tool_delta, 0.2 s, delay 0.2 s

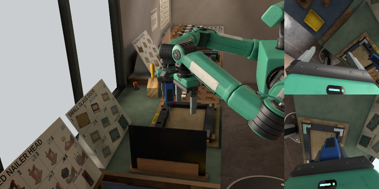R 96 588 1320, -1 100 1, -100 -1 -6, 42. L 138 513 1037, 1 100 0, -34 0 94, 110. Base. Camera 821, -2 41 91, 100 6 0

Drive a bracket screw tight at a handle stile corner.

R549401496500500510490 L500500500 B500500500
